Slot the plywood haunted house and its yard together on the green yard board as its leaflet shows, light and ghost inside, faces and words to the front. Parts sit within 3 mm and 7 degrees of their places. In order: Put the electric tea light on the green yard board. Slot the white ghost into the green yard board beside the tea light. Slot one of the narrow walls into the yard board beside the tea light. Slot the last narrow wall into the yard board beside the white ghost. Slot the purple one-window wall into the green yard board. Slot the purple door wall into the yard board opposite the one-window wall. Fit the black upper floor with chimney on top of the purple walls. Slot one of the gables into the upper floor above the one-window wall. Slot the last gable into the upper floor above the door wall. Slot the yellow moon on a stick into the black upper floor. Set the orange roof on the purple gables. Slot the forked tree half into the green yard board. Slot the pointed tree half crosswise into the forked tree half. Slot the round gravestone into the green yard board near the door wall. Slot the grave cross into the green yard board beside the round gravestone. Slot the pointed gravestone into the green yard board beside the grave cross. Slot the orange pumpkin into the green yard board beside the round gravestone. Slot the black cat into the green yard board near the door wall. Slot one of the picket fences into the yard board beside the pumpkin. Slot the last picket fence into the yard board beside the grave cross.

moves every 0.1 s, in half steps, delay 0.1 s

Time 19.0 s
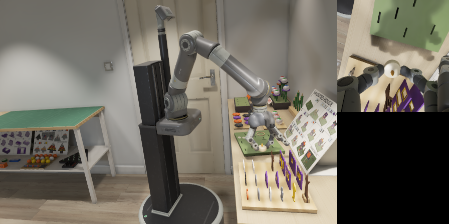C519 R596645516505600500600495507031t500471675i530605672m500525678r470605672e528521567

R528502588500570500500
R529502586500570500500
R530502587501570498500
R529504586500570500500e511496539
R529502586500570500500
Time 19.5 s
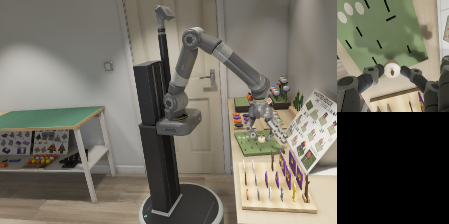C519 R605646542504600497578495438031t500471675i530607671m500525678r470607671e533517582

R530502589502570501500
R530502589503570499500
R529504586500572500500
R529504586500572500500
R527510579500564500500
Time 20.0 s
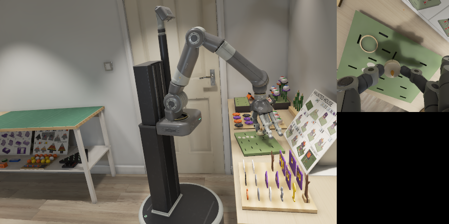C519 R613647566501600495521495402031t500471675i530607671m500525678r470607671e539517593

R518528552500542500500
R508540524501520498500
R502530507
R500510500
R500502500
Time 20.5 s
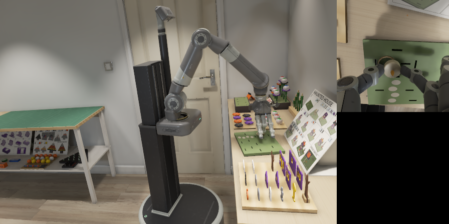C519 R617654576500600495493495400031t500471675i530607671m500525678r470607671e544519595

R500502500500500500500
hold
hold
R500500511
R501498520501500498500
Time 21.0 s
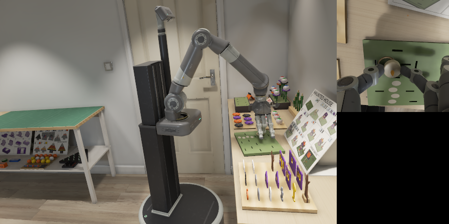C519 R617654577500600495493495400031t500471675i530607671m500525678r470607671e544520595

R501498515
hold
R500500500
hold
hold
R500502500503502499500
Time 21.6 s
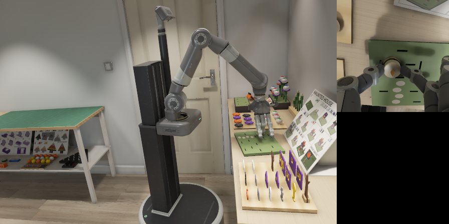C519 R617654579501600495493495400031t500471675i530607671m500525678r470607671e544519596

R500504500
R500504500
R499504502
R499506502
R500506500
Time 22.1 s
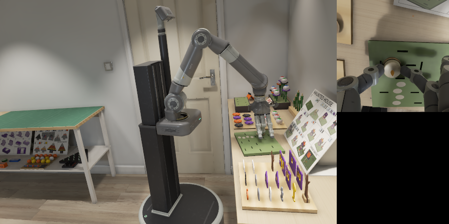C519 R617655579501600496492496400031t500471675i530607671m500525678r470607671e544520595

R500504500
hold
R500502500
R500504500
hold
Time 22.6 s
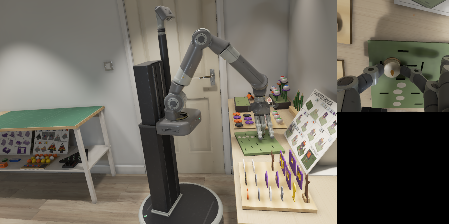C519 R617656579501600496492496400031t500471675i530607671m500525678r470607671e545520595

hold
hold
Rt500505499i500501500m500493498r500501500
Rt500501500m500499500
R500498500t500498500m500501500
Rt500497500i500501500m500503500
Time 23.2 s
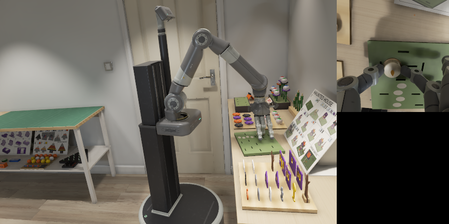C519 R617656579501600496492496400033t500470676i530607671m500526678r470607671e545520595

R500498500t500496500i500498501m500503500r500499501
R501494498t500495500i500504497m500506500r500505497
R499480497t500497500i500510492r500511492
R498466499i500513491r500508494
R498456499i500518486r500506495
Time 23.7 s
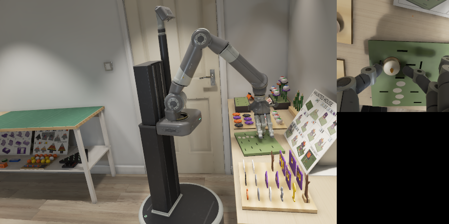C519 R617653579501600496492496400044t500465676i530608670m500532678r470613667e543519595

R500456500r500505496
R501474498i500509493r500506495
R500492500
Ri500505496r500505496
R500500500r500505496
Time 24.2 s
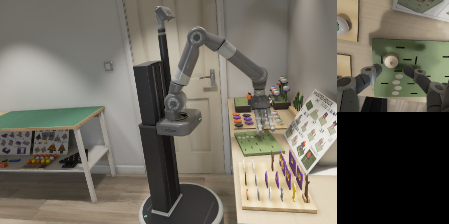C519 R617646579501600496492496400045t500465676i530622659m500533678r470616665e539517597

R494498500t500504500m500496500r500509492
R471488497500502500500t500512500m500488500
R445478492500506500500t500512500m500488500
R434474466500516500500t500512500m500488500
R439480436499526502500t500503499m500496499r500503497
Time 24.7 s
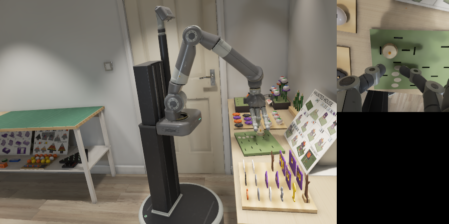C519 R607642576501600496486496401022t500476676i530623659m500521678r470621660e530513598

R457488412499532502500t500512496i500499501m500482493r500501499
R472494401499534502500t500505500i500502498m500496500r500503497
R480498396499536502500t500503501r500504496
R480498396499536502500m500506503
R480498396499536502500t500509497i500500499m500486495r500502498
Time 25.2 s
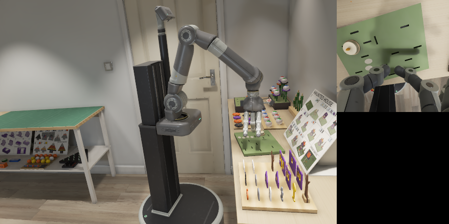C519 R598640549499600496455496411009t500482676i530622659m500515678r470620661e529514593

R480496396497536501500t500501500i500503498m500500501r500505496
R480498398497536501500t500506498i500501499m500492497r500503497
R480498398497536501500t500497502i500505496m500507503r500505496
R482498397498536499500r500505496
R482496397498536499500e520522454
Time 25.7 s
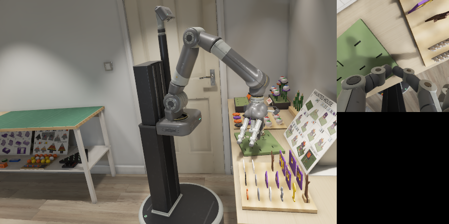C519 R592639521497600496427495432004t500485675i530625657m500512677r470622660e535518583

R480496396499536502500r500503497e521524450
R480496396499536502500t500499500
R480498398497536501500m500501500
R478498397497534501500
R480498396498534499500
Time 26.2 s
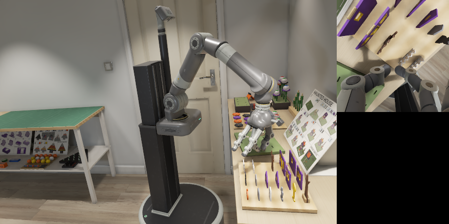C519 R587638495494600497410493458008t500483676i530624658m500515678r470625657e541524571

R482498397498536499500
R480498398499536502500
R480496398499536502500
R480498396498536499500
R480498398498534499500
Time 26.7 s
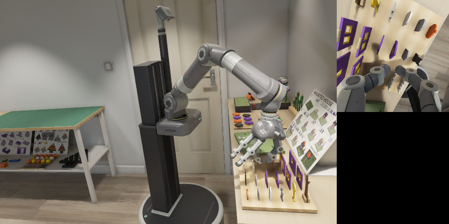C519 R581637463492600500400492495009t500483676i530624658m500515678r470625657e548542551

R481498405498532499500
R484500410498530499500
R485512428500524500500
R489534451500518500500
R496534473498510499500
